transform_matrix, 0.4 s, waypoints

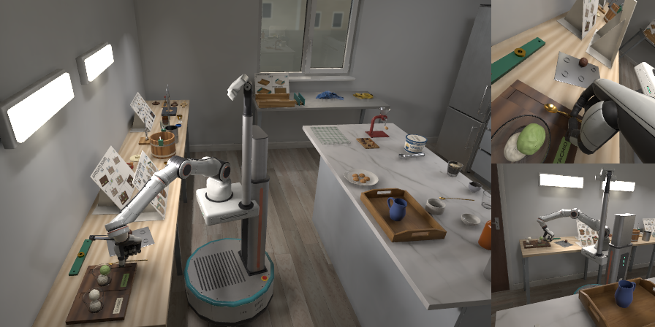R 629 367 46, 9 19 -98, -26 -94 -21, 0, tips 24 55 155, 27 77 157, 9 63 91, -14 60 82, -31 58 74. Base. Camera 484 1684 1242, -29 -83 -47, -95 32 1
matrix: 0.961 -0.261 0.095 0.629 -0.275 -0.941 0.195 0.367 0.038 -0.213 -0.976 0.046; gripper: 0.000; thumb: 0.024 0.055 0.155; index: 0.027 0.077 0.157; middle: 0.009 0.063 0.091; ring: -0.014 0.060 0.082; little: -0.031 0.058 0.074
base: 0.000 0.000 0.000

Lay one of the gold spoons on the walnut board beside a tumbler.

matrix: 0.961 -0.260 0.095 0.630 -0.274 -0.940 0.202 0.370 0.036 -0.220 -0.975 0.041; thumb: 0.025 0.059 0.153; index: 0.027 0.073 0.155; ring: -0.014 0.060 0.081; little: -0.030 0.058 0.075
